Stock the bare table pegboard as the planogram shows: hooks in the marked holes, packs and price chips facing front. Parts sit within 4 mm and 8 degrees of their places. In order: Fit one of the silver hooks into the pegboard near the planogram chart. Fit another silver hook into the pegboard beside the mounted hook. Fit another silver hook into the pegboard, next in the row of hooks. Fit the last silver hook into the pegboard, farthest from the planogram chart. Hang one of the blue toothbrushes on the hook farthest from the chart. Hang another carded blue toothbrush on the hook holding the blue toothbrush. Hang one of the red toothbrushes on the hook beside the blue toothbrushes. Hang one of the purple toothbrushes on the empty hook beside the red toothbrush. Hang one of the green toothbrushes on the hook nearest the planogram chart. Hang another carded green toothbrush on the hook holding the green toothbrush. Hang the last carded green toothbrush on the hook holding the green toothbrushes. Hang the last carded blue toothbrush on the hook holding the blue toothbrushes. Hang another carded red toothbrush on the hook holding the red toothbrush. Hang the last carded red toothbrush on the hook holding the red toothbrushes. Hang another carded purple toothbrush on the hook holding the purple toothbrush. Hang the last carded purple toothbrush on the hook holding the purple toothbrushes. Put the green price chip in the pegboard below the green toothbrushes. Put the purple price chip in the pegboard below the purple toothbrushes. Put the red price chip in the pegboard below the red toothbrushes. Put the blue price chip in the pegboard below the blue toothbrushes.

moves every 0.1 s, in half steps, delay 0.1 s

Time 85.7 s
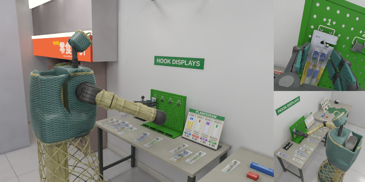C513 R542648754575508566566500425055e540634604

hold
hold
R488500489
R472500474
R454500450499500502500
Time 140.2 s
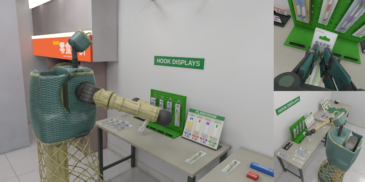C513 R531667705554569548566501425016e544622570

R607452444536500457500
R607456444536500457500
R606456445536500457500
R607460451535500458500
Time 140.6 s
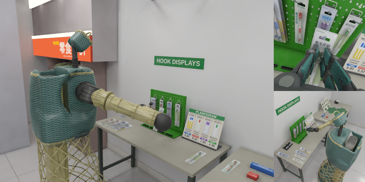C513 R557655692572529563566500425016e536620539

R604464459533500462500
R589474478525500469500e481518471
R570486496519500479500e492522494
R545494508509500489500e499516509
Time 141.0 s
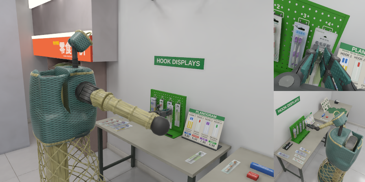C513 R575649686575502566566499425016e533621531

R521498512
R507500507
hold
hold
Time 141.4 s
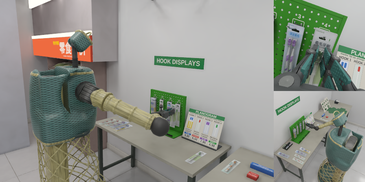C513 R580649688575498566566499425016e533623533

hold
R501500503
R503500507
R508500510502502501500
R511500512
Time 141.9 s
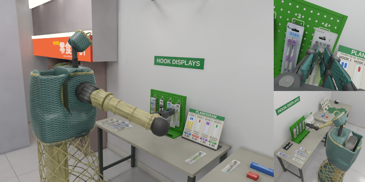C513 R580649688575498566566499425016e533624533

R511500512
R509500511
R509502511
R512504511
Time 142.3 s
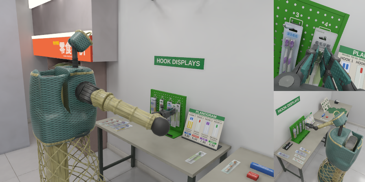C513 R583649691576498566566500424016e534624536

R514506514
R518504517
R518502517
R513500513
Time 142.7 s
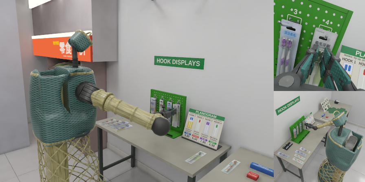C513 R586650694576498566566500424016e535625539

R506500509
hold
hold
hold
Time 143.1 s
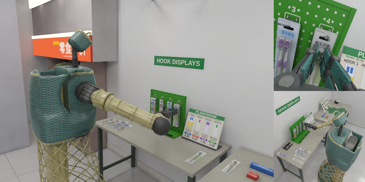C513 R588650696575498566566500424016e536626541

R502500501501500498500
R505500503
R504500505501498498500
R504500505
R502500504
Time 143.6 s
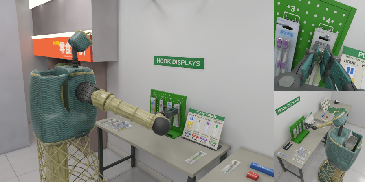C513 R589651696575497566566500425016e536626541

R501498503500500500520
hold
hold
hold
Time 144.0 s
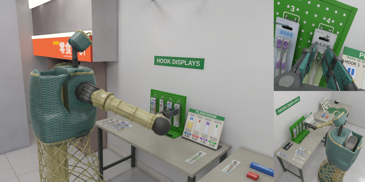C513 R590651697575497566566500425035e536626542

hold
hold
R488500489
R475500476
R464502452498500503500
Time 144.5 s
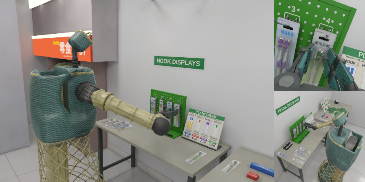C513 R588651695575497566566500425036e536626541

R466506432492500509500
R490514417482500519500e477450422
R519522410474500528510e475438421
R541528409471500533500
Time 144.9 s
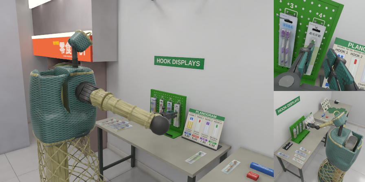C513 R584653679575511566566500425036e532619528

R550530413470500535500
R553528417471500533500
R549528422472500532500
R550528425472500532500
